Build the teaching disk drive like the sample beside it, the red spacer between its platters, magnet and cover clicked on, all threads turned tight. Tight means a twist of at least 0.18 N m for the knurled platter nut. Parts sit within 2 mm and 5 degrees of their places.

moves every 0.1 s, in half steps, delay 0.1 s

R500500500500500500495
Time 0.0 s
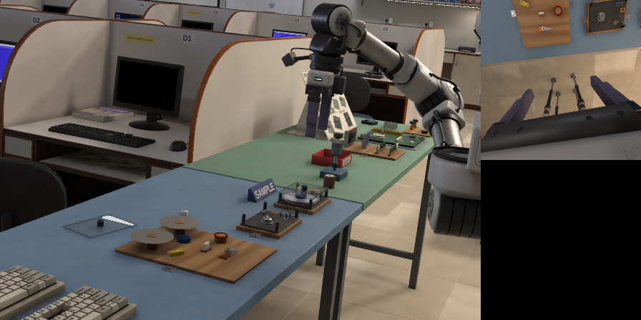C512 R543562618498600498532503595110e616545655

R490506503501500502500
R477516508501502506500
R457532518505504513500
R437546527508504518500
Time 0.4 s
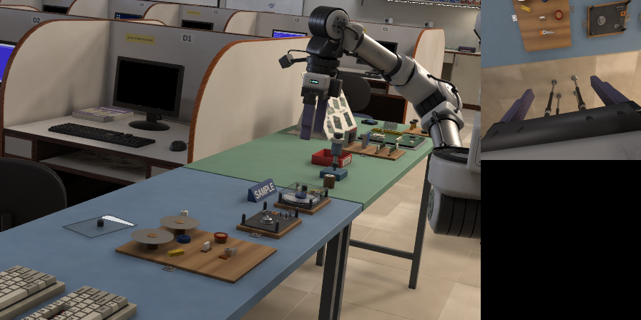C512 R538566620493600500533503594105e615547656

R426554531508504523500
R418558533509506525500
R416558534509506525500
R416558534509506525500
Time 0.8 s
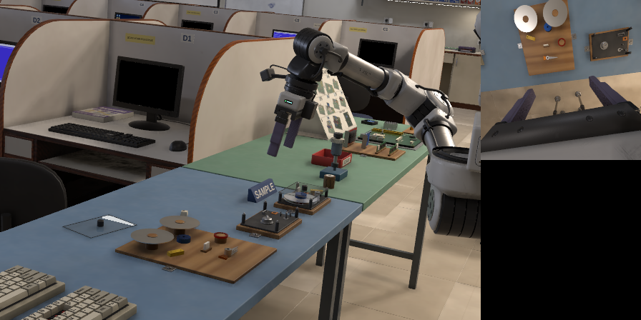C512 R521579628477597507537502593105e611554659

R417558536510506526500
R415558537512506525500
R414558535511506524500
R416558534511506524500
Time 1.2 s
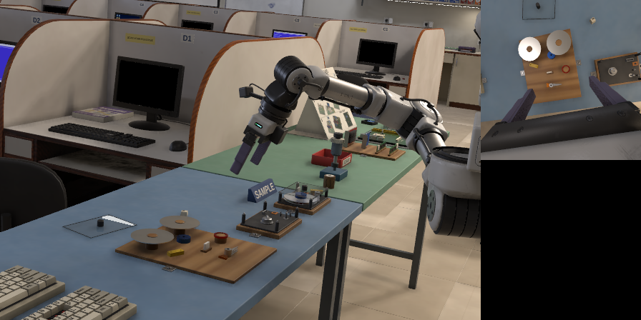C512 R503591635461591516540501591105e605561661

R417558536512506525500
R417556536512508525500e467546507
R417556536512508525500
R419556535511506524500
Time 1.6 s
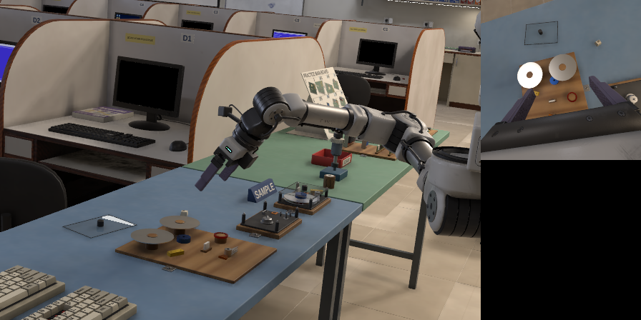C512 R485604643447581526545500589105e598570662

R430548531512504521500
R447536524510504517500
R463524516507504512500
R476516511502502508500
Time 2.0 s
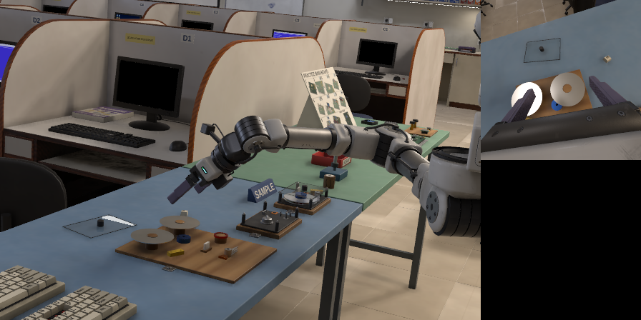C512 R473613648439572533547500588105e592577662

R485508506
R495502503501500502500
hold
R500500500
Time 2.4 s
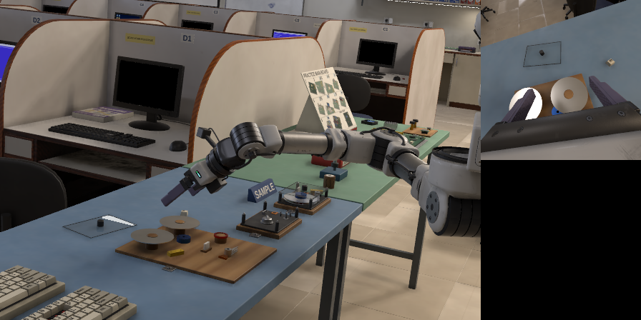C512 R471614649438571534547500588105e591578662

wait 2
R500502500
R501514502
R501528506500502500500
R503542510
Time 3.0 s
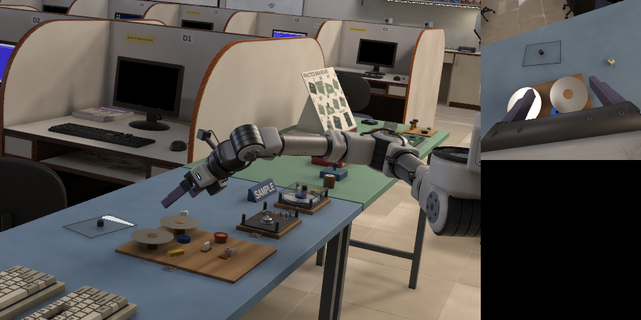C512 R471617650438571534548500588105e592580662

R503550510
R502546508499500498500
R501534506
R501522502
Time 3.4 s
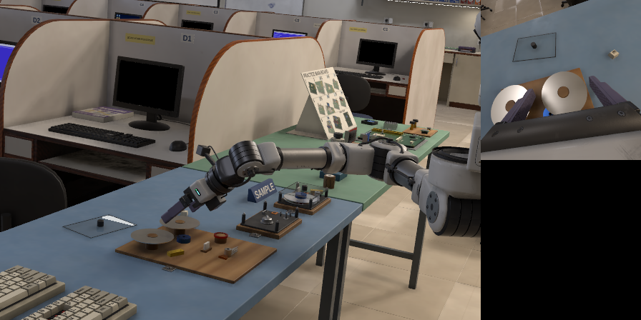C512 R472626652438571534548500588105e592585663

R500514500
R500506500
hold
R501500502500500500481
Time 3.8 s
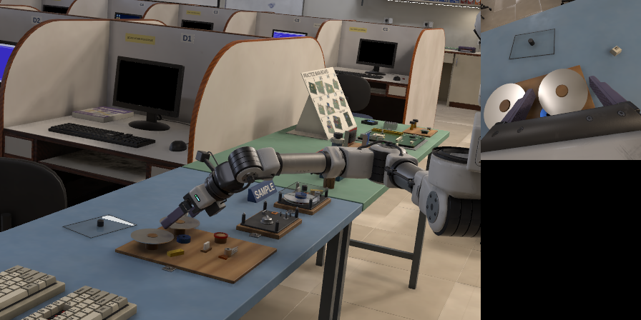C512 R472628652438571534548500588105e592586663

hold
R500500500
hold
hold
hold
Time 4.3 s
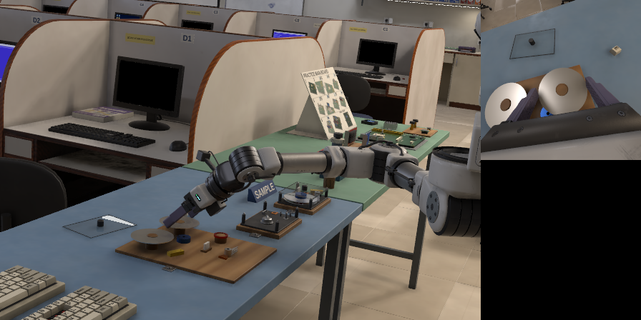C512 R472627651438571534548500588087e592586663

hold
hold
R500504504500502500497
hold
hold
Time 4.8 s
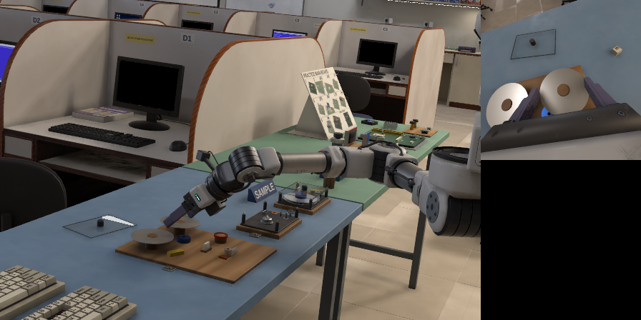C512 R472627651438571534548500588084e592586663

hold
hold
hold
R500500500500500500500
hold
hold
hold
R500500500
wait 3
R500500500500500500522
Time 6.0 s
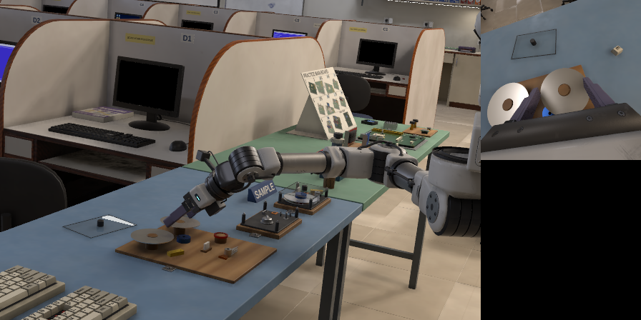C512 R472627651438571533548501588084e592586663

hold
hold
hold
hold
hold
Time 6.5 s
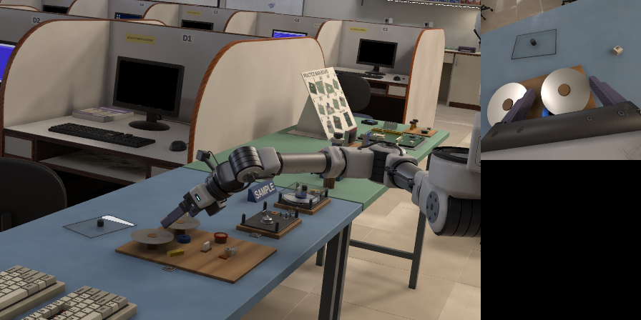C512 R472627651438571533548501588106e592586663

R500498500
R500488504502500499500
R501478506
R502474503
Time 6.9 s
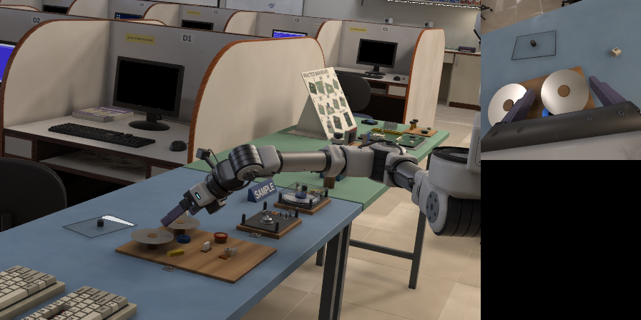C512 R472625651438571534548500588106e592584663

R501476502
R500480500
R500486500
hold
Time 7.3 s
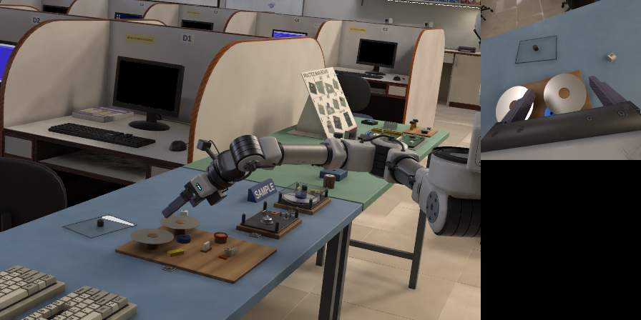C512 R472621651438571534548500588106e593582663

hold
hold
R498512501
R499526503
R499530503
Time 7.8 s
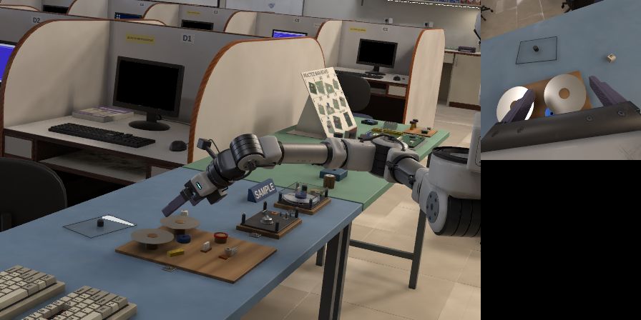C512 R472622652438571534548500588106e593584663

R501526502
R500520500
R500514500
R500508500
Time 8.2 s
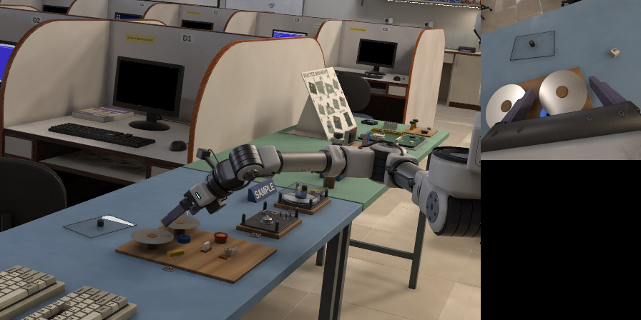C512 R472627652438571534548500588106e593586663

hold
hold
R500500500500502500481
hold
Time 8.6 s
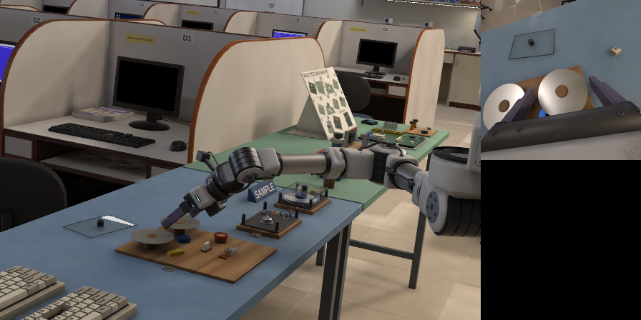C512 R472628652438571534548500588106e593587663

hold
hold
hold
hold
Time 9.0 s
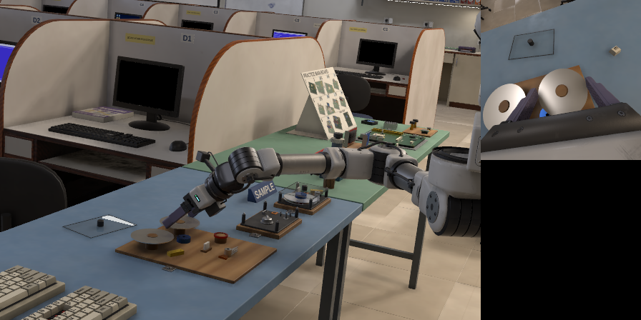C512 R472628652439571534549500587091e592587663

hold
R499500503500500500495
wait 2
R499482503
R506464506
R532460516
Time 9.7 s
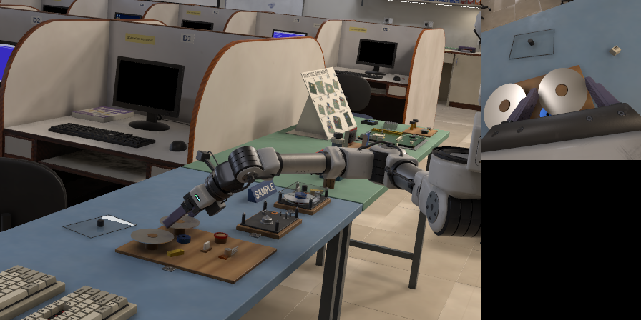C512 R472626652439571534549500587091e593585663

R560470528500498500500
R579482538500496500500e595486508
R589494543
R594500543500496500500
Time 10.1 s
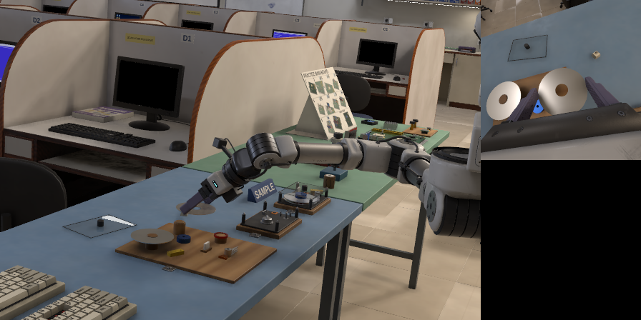C512 R486620659438571534547500588091e612582664

R594500543
R595500545500498500500
R593500546500498500500
R589500543500496500500
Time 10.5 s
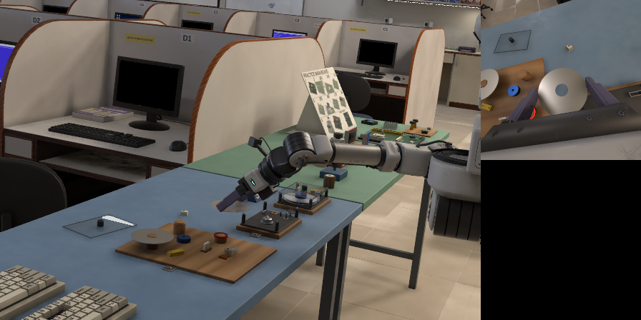C512 R507620668437571532545500589091e636584660

R586502541e591496469
R570504534e569496472
R550508522
R529512514
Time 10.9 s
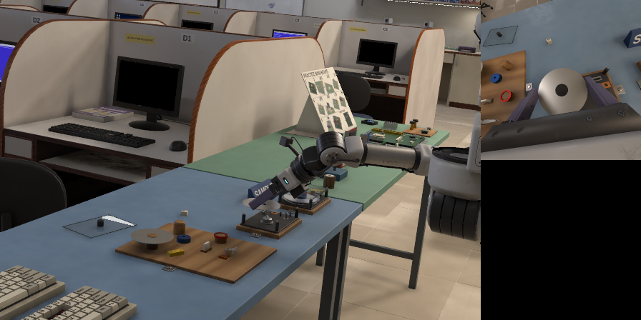C512 R523620676436570531544500590091e652584654

R513512506
hold
hold
hold
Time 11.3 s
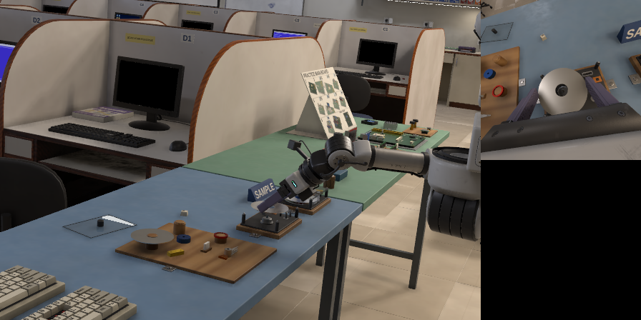C512 R526622677436570531544500590091e653585653

R501504502
R499508503
R498510501499498498500
R497510499
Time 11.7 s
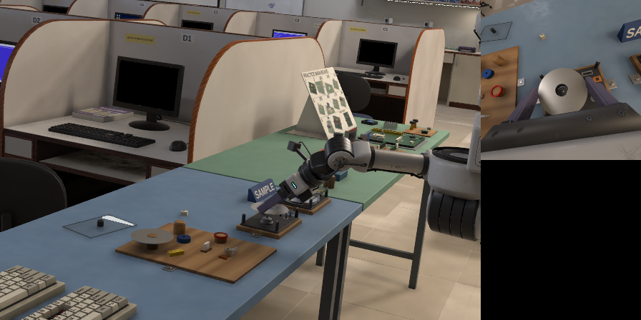C512 R526624677436571531544500590091e653586653

R498512501
R498512501
R498510501
R500510500
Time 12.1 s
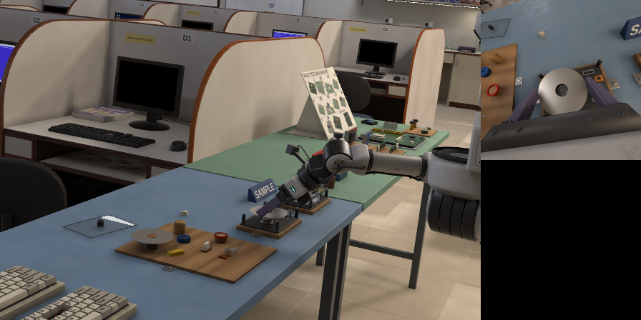C512 R526626677436571530543500590091e653587653

R500512500
R497512499
R497512499
R498510501
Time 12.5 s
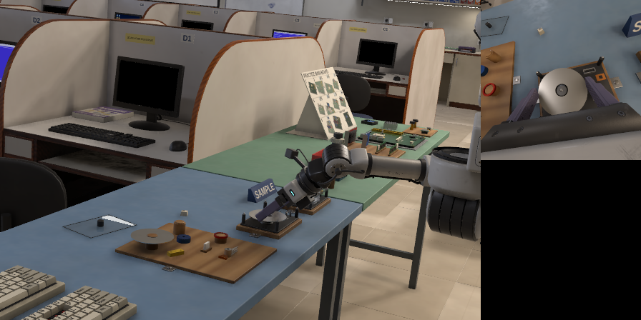C512 R525629677437571530543500590091e652589653

R500510500
R500512500
R500512500
R501512502
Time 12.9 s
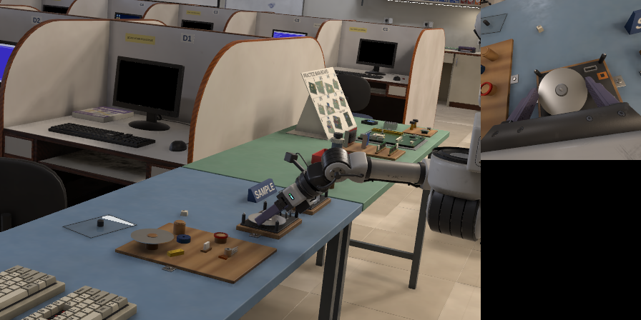C512 R525631677436571530543500590091e652591653

R500508500
hold
R500500500
hold
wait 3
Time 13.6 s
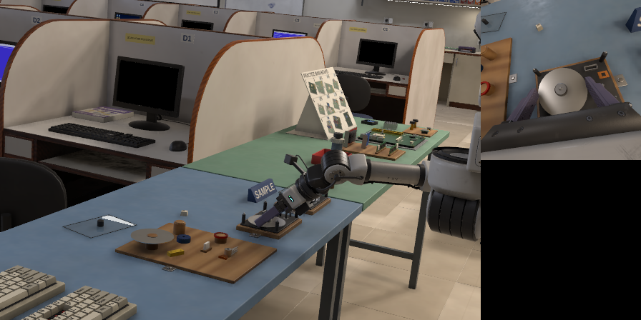C512 R525632677436571530543500590091e652591653

hold
R501500502500500500510
hold
hold
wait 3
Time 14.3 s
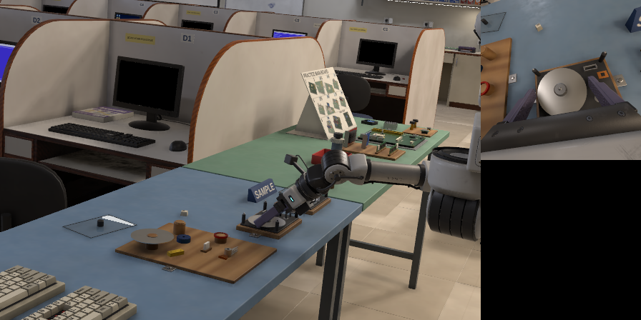C512 R525632677436571530543500590101e652591653

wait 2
R500482500
R498464497500502500460
R488450479499502498460
R473446460499502498460
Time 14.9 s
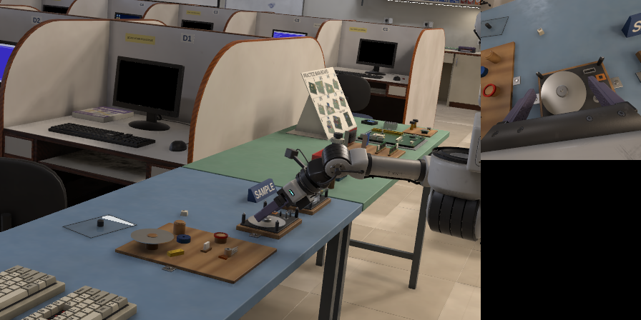C512 R524625676437571531544500590099e651587654

R458464439499504498460
R447486424499506498460
R443498417498508497500
R442502415498508497500e406482529
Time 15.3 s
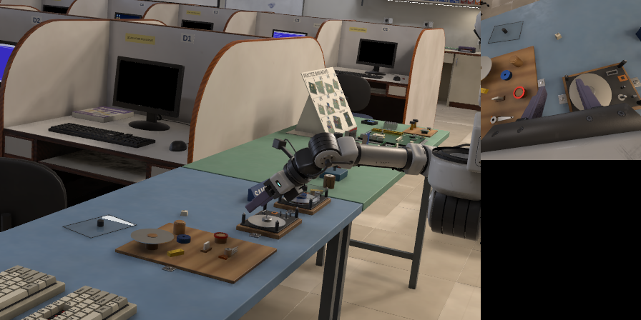C512 R514620661440573533548500588044e637583660

R444502419499506498500e402480522
R449504423499506498500
R460508438499504498500
R471512457499502498500
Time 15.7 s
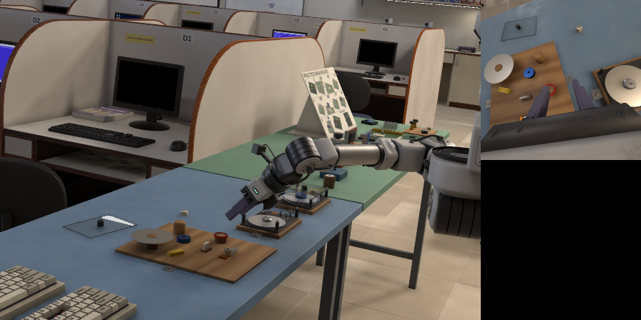C512 R503621644443574535552500586044e617580664

R484514477
R492514491
R499508498500500500500
hold
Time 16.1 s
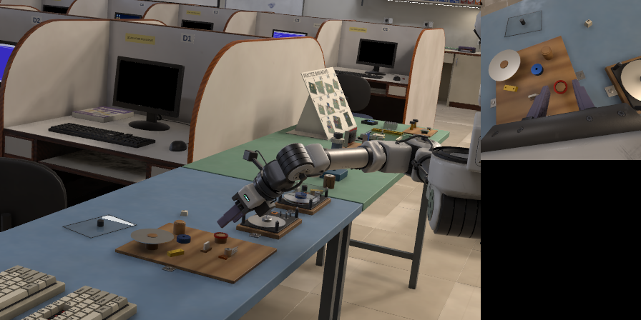C512 R500624641443575535552500585044e613581664

hold
R500500500
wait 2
R490510503
R481520504
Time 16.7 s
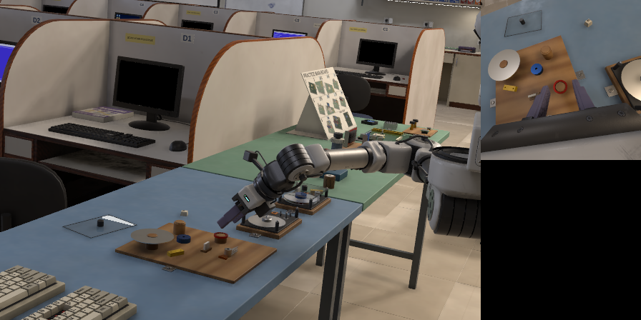C512 R500624642443575535552500585044e612581664

R480524505
R486524503
R492520502
R497514499
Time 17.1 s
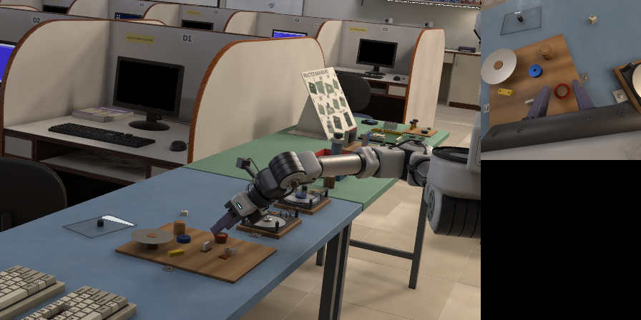C512 R497629642443575535552500585044e609584664

R500508500
hold
hold
R500500500500500500484
hold
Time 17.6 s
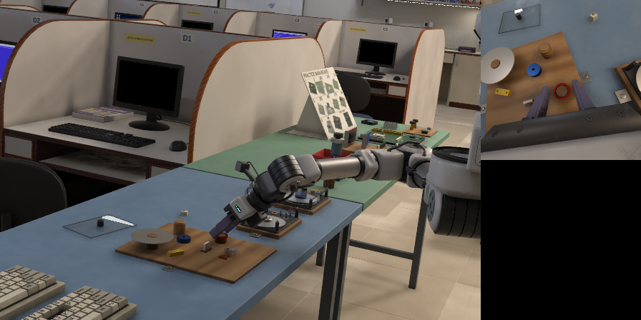C512 R497631642443575535552500585044e609585664

hold
hold
hold
hold
R500482500
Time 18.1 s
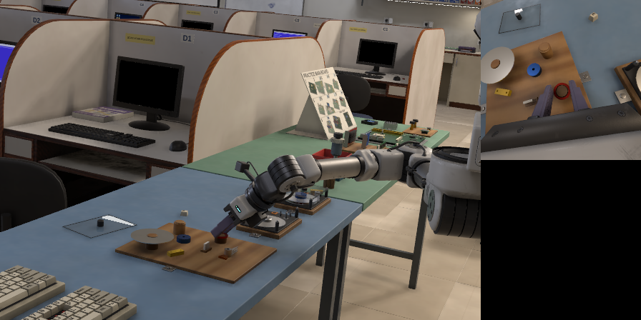C512 R497631642443575535552500585032e609585664

R502464503
R519454521500506500500
R535452545500512500500
R550468563500516500500
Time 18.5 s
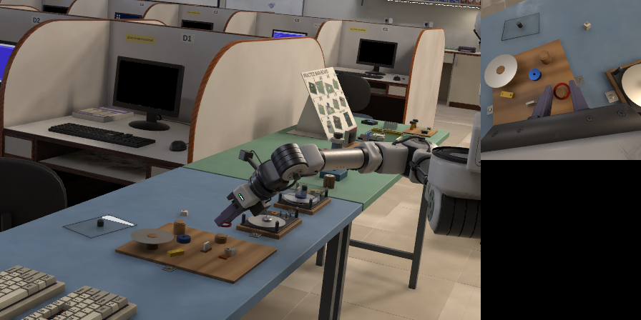C512 R500621647445575537556500583032e614580664

R561488578502522499500e570492494
R567500584502524499500e570494490
R567502584500526500500e569496488
R565500581500524500500
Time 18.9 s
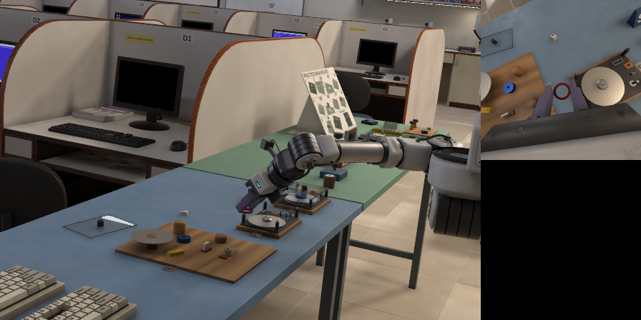C512 R514620664452574546569500572032e629579662

R559502575500522500500
R546512557500516500500
R531520538502510499500
R514520520
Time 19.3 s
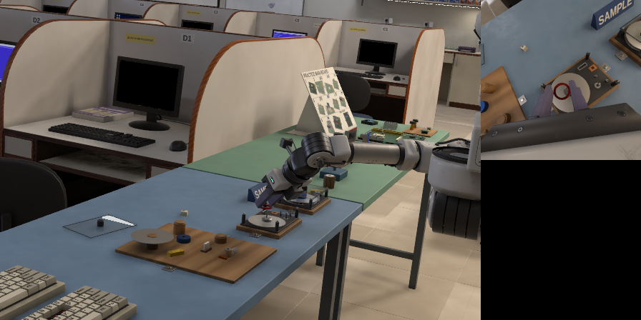C512 R525622677458574552577499563032e638581659

R504516507500502500500
hold
R500502500
hold
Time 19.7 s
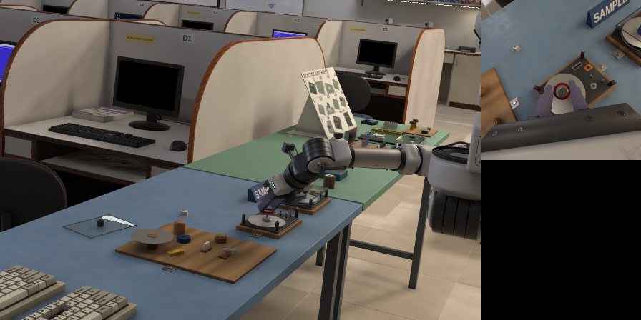C512 R525625678458574552578499563032e639582659

hold
R500502500
R500506500
R500510500
R499510498
R499510498
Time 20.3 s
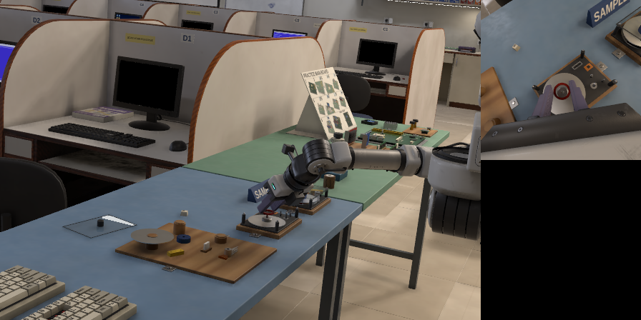C512 R525626678458574552578499563032e639583659

R500510500499500498500
R501510502
R500510500
R500510500
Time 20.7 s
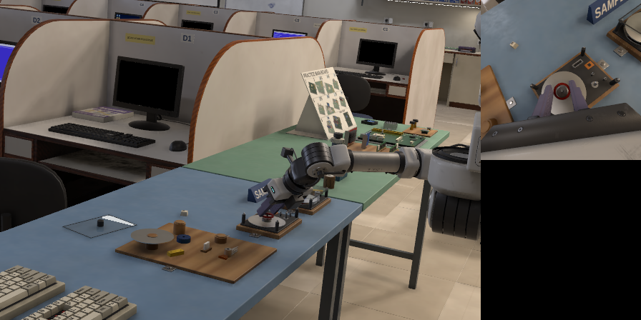C512 R525628678459575552578499563032e639584659

R500510500
R500510500
R500510500
R500508500
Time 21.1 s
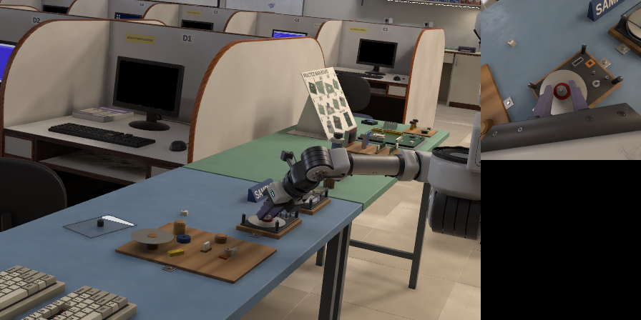C512 R525630678459575552578499563032e638586659

hold
R498500501
hold
hold
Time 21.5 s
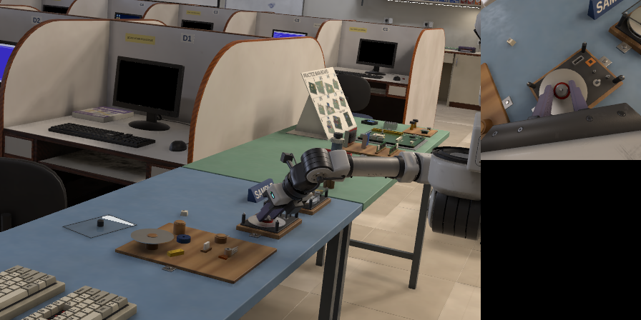C512 R525631678459575552578499563032e638586659

hold
hold
hold
R501500502500500500510
R501500502500500500508
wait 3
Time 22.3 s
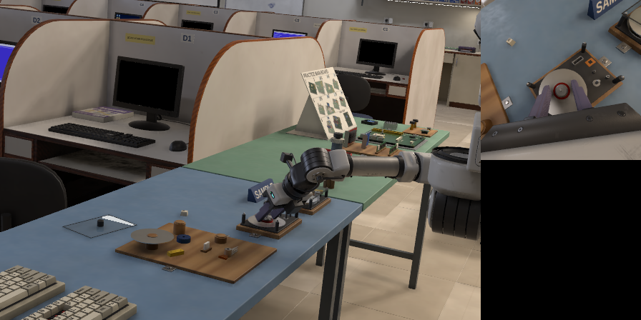C512 R525631678459575552578499563040e639586659

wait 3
R499482498
R495464496500498500540
R477454481500496500540
R459454464501494502540
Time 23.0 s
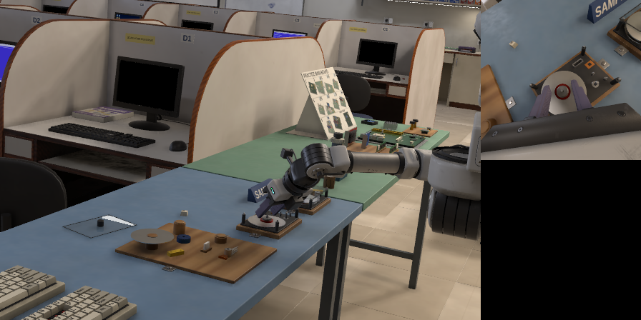C512 R524626677459575552577499563040e637582660

R437470446501488502540
R424490435501484502540
R419500431501484502540
R418500429501484502537
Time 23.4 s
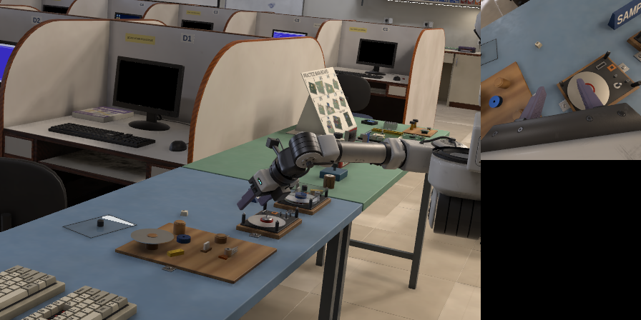C512 R510621665453574548571499570075e621581663

R418500429501484502500
R418500429501484502500e410494501
R418500429499484503500e416494498
R420500428499484503500
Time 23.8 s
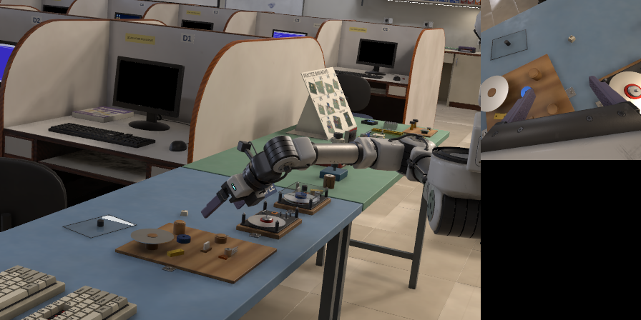C512 R492621650447573543562499578105e602580664

R421500430501484502500
R421502430501484502500
R421500430501484502500
R425500433501484502500
